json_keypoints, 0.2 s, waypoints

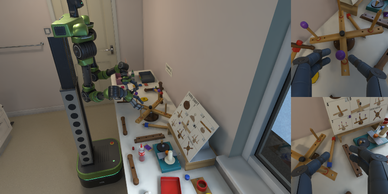R 418 -417 272, 73 -23 -64, -31 -95 -1, 44, tips 0 -31 145, 12 30 146, -12 30 146. L 423 -107 228, 55 -42 -72, -77 -58 -25, 40, tips 0 29 145, 12 -28 147, -12 -28 146. Base. Camera 206 -1499 996, 19 84 -51, 97 -23 -2
{"right": {"points": [330.2, -388.7, 348.6, 427.7, -386.5, 271.8, 407.9, -447.0, 271.3], "thumb": [0.0, -30.7, 145.0], "index": [11.5, 29.8, 146.3], "middle": [-11.5, 30.2, 146.5]}, "left": {"points": [357.6, -56.2, 314.6, 400.2, -124.3, 220.7, 446.3, -89.7, 235.3], "thumb": [0.0, 28.5, 145.3], "index": [11.5, -28.1, 146.6], "middle": [-11.5, -28.1, 146.2]}, "base": [0.0, 0.0, 0.000]}

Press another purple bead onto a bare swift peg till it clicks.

{"right": {"points": [330.2, -388.4, 348.5, 428.1, -385.1, 271.7, 407.6, -447.8, 271.3], "thumb": [0.0, -31.3, 145.0], "index": [11.5, 30.5, 145.9], "middle": [-11.5, 30.7, 146.4]}, "left": {"points": [355.2, -17.5, 336.7, 402.3, -84.8, 244.2, 445.7, -46.1, 257.4], "thumb": [0.0, 28.7, 145.4], "index": [11.5, -27.9, 146.6], "middle": [-11.5, -27.8, 146.2]}}
